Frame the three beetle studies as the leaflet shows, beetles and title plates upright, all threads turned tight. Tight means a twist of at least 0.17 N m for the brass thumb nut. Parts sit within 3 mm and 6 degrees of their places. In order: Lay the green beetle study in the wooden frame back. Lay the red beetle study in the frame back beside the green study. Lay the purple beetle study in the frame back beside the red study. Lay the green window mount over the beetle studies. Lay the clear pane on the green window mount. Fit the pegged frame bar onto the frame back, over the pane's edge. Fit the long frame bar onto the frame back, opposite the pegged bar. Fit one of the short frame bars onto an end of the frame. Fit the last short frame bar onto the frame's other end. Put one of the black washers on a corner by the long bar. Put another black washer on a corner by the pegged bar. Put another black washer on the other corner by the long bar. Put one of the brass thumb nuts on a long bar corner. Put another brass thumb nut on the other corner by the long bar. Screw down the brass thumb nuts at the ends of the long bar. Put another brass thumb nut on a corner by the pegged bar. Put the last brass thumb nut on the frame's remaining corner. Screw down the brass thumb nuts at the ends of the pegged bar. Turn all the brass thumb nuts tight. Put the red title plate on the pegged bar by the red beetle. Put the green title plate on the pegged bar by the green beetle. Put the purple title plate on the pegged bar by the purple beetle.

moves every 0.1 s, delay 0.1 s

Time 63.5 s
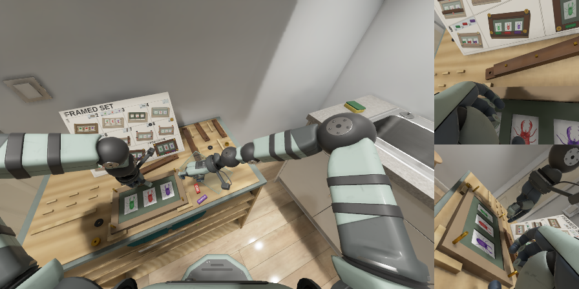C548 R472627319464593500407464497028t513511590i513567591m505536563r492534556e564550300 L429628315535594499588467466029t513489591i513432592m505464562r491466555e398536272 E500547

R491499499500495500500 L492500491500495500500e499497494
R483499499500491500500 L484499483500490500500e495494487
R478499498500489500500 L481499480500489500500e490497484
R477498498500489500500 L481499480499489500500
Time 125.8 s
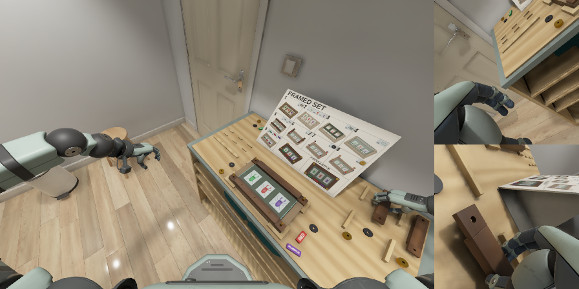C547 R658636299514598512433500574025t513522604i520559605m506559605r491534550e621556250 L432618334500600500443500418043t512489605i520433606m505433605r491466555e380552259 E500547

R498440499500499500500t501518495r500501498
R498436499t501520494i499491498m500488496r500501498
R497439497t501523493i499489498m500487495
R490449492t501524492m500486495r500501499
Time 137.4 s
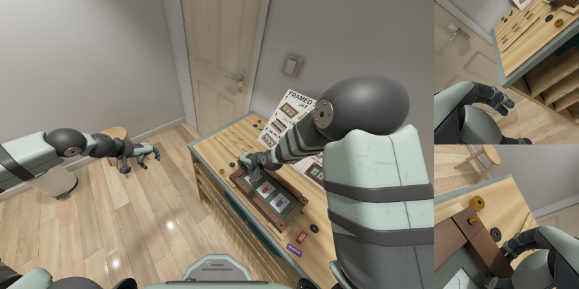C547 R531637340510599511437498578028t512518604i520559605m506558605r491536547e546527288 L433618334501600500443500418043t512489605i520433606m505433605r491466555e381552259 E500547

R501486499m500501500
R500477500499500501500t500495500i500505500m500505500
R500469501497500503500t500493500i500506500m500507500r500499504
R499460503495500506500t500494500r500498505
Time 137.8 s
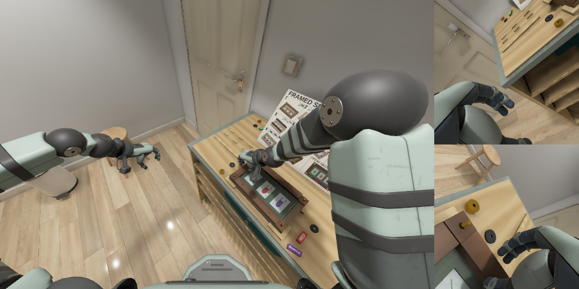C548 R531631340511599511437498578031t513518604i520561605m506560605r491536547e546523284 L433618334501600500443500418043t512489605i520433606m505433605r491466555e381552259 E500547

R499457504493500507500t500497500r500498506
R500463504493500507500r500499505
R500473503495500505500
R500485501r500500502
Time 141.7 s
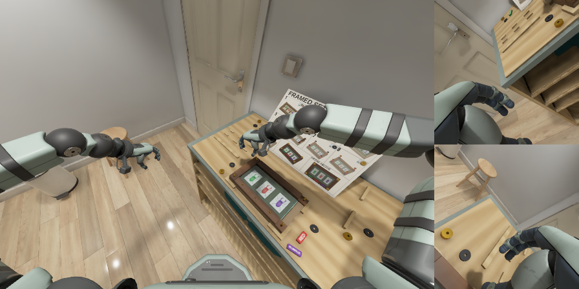C548 R530607342500600500437500578042t513512604i520566605m506566605r491534555e597540279 L432618334501600500443500418043t512489605i520433606m505433605r491466555e381552259 E500547

R537487481
R549501476501500499500
R556511473501500499500e540526462
R558514472501500498500e538533460
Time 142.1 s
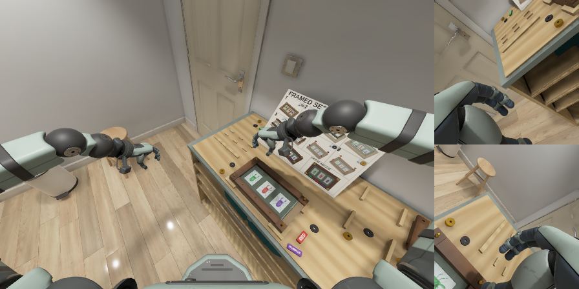C547 R544600335501600501437500578042t513512604i520566605m506566605r491534555e608540268 L433618334501600500443500418043t512489605i520433606m505433605r491466555e381552259 E500547

R558515471501500498500
R557514471501500498500
R557515471501500498500
R557515471
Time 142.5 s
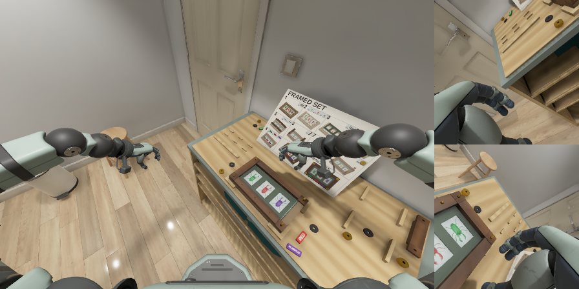C547 R568606324503600503437499578042t513512604i520566605m506566605r491534555e622556249 L432618334501600500443500418043t512489605i520433606m505433605r491466555e381552259 E500547

R557515472501500498500
R557515472e503547468
R558515472501500498500e499534468
R559515471501501497500e497521467
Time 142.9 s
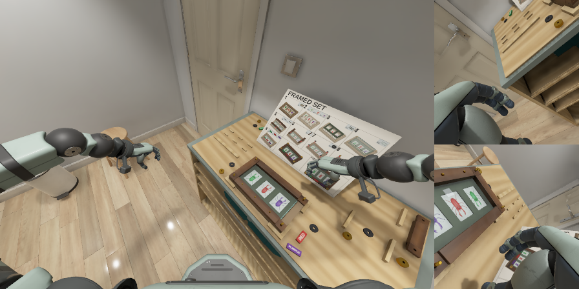C547 R592613313505600505437499578042t513512604i520566605m506566605r491534555e626579233 L432618334501600500443500418043t512489605i520433606m505433605r491466555e381552259 E500547

R559514471e497508469
R559513471501501498500e497498471
R558513471501500497500e498491476
R558513472501500497500e497485480
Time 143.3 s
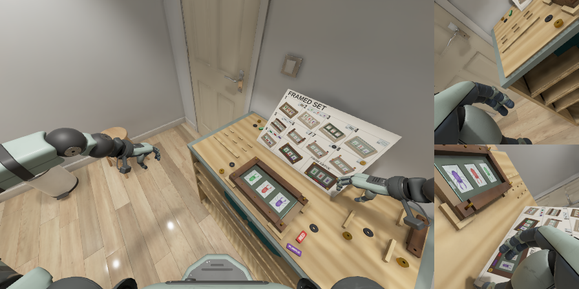C547 R614619302507600507438499578042t513512604i520566605m506566605r491534555e625584220 L432618334501600500443500418043t512489605i520433606m505433605r491466555e381551259 E500547

R558514472501500497500e499479486
R558514472e499475492
R557514471501501498500e501473501 Le500502501
R557512472501501497500e502475511
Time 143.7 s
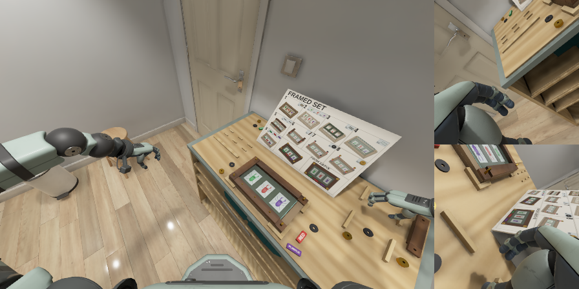C547 R641625290510599509438499578042t513512604i520566605m506566605r491534555e624575213 L432617335500600500443500418043t512489605i520433606m505433605r491466555e381551259 E500547

R548510476e503477516
R537511480501500498500e503489519
R532507484e503494527
R528505486500500498500e503495528
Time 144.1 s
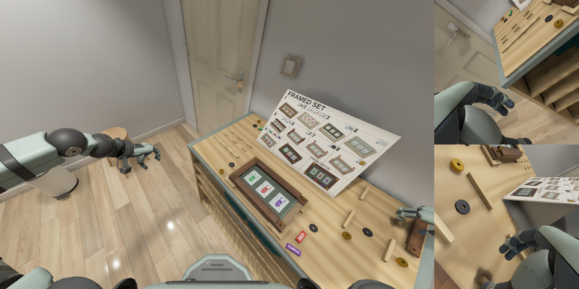C547 R661631280512599510438499579042t513512604i520566605m506566605r491534555e625568219 L432618335500600500443500418043t512489605i520433606m505433605r491466555e380552260 E500547

R524505488500500498500e501495524
R517504490
hold
R501499497
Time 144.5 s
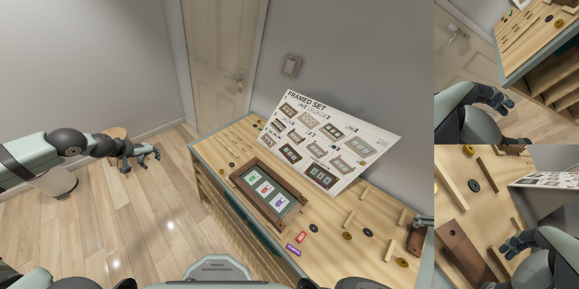C547 R671634276513598511438499578042t513512604i520566605m506566605r491534555e626566229 L432618334500600500443500418043t512489605i520433606m505433605r491466555e380552259 E500547

hold
hold
R499500499
R499504500
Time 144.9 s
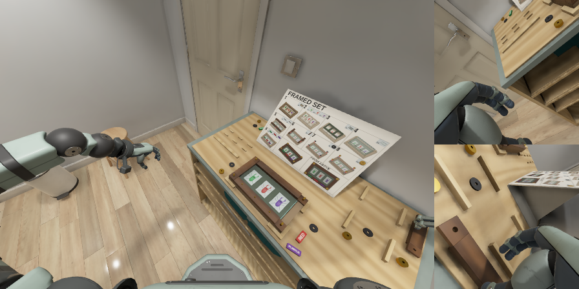C547 R672634275513598511438500579042t513512604i520566605m506566605r491534555e626566229 L432618334500600500443500418043t512489605i520433606m505433605r491466555e380552260 E500547

R499510500
R499515500500501500500e501509499
R499518500e500508495
R498516500
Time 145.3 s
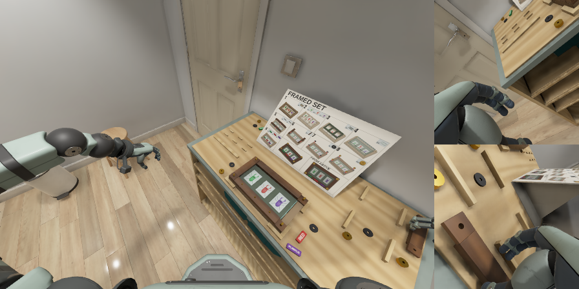C547 R672639276513599511439500579042t513512604i520566605m506566605r491534555e626569229 L432618334500600500443500418043t512489605i520433606m505433605r491466555e380552259 E500547

R498512499
R499507499
hold
hold
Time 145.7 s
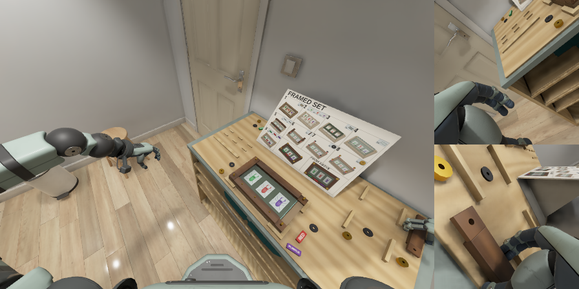C547 R672643276514598511439499579042t513512604i520566605m506566605r491534555e626571229 L432618334501600500443500418043t512489605i520433606m505433605r491466555e381552260 E500547

hold
Rt500502500i500499500m500499500
R499501499499501500500t500505500i500495500m500495500e499497496
Rt500509500i500492500m500492500e500496495
R500501498499500499500t500511500i500489500m500490500
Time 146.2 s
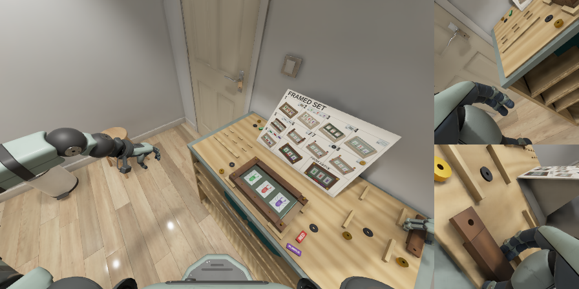C547 R672643276513599511439499580037t513514605i520565605m506563605r491534555e626571228 L432618335500600500443500418043t512489605i520433606m505433605r491466555e381552260 E500547

Rt500511500i500488500m500490500
R501501497t500500499i500492500m499500500
R501501497t500509498i499496499m499496498r500500499
Rt501518494i499495498m499491496r500500498
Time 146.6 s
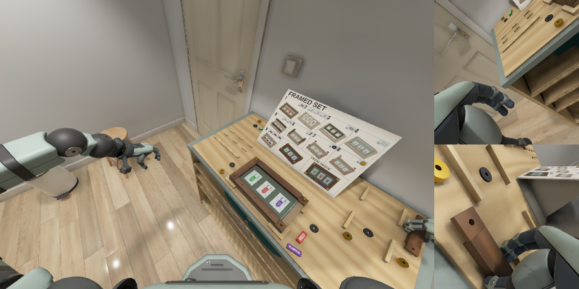C547 R672643276514598511439500579028t513519605i520560606m505559606r491534555e626570227 L432618334501600500443500418043t512489605i520433606m505433605r491466555e381552259 E500547

Rt502525492i499491497m500487495
R501500498i499490497m500487495r500500498
R501494498t501523492i499487497m500484494r500500498e499493497
R500486498i499488497r500500498e499487494
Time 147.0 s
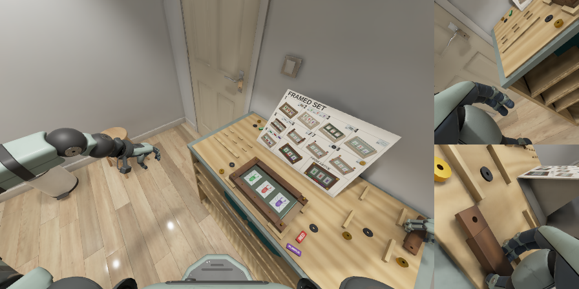C547 R672643276514598510439500579025t513522604i520560605m505559605r491534553e626570227 L432618334501600500443500418043t512489605i520433606m505433605r491466555e381552260 E500547

R499473499t500516496i499492499m499488496r500500498e497479494
R498461500t500517495i499493499m499489496r500500498
R494452500500499500500r500500498
R489449501500498500500t500519494r500501498
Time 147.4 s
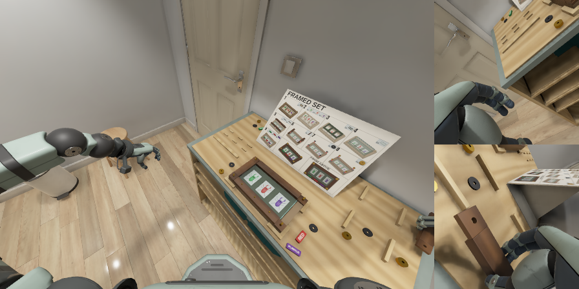C547 R672634276514599510439501579025t513521604i519559605m505558605r491534551e625562225 L432618334500600500443500418043t512489605i520433606m505433605r491466555e380552260 E500547

R476458501500496500500t501521493i499491497m500487495r500501498
R463472502500494500500t501523492i499490497m500486495r500501498
R450486502500491501500t501524491m500485494
R441495502500490501500r500501499
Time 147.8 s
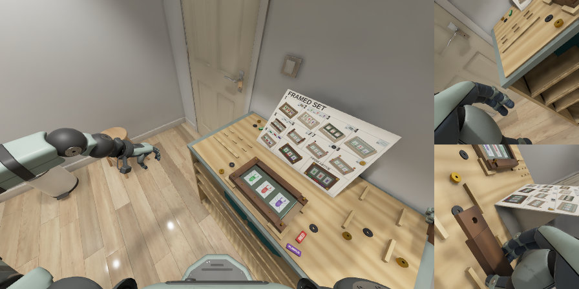C547 R663617276514599510435501576025t513521604i519559605m505558605r491535548e621550217 L432618334500600500443500418043t512489605i520433606m505433605r491466555e381552260 E500547

R436500503500489501500t501521493i500492498m499487495r500501499
R434500503499489501500t501523492i499491497m499486494
R435500504499489501500t501524491i499490497
R435500504500489501500
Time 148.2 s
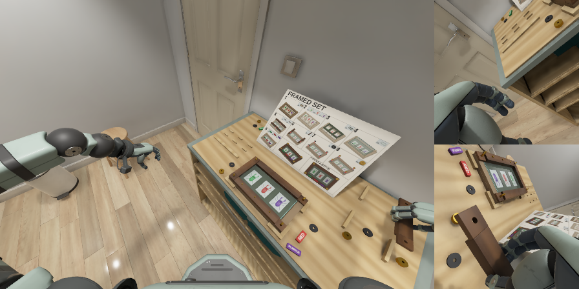C547 R634616279511599512423501564025t513521604i520559605m505558605r491536547e616549205 L432618335500600500443500418043t512489605i520433606m505433605r491466555e381552260 E500547

R436500504500489501500i499490498
R436499503500489501500
R436499504500489501500
R436500505500489501500
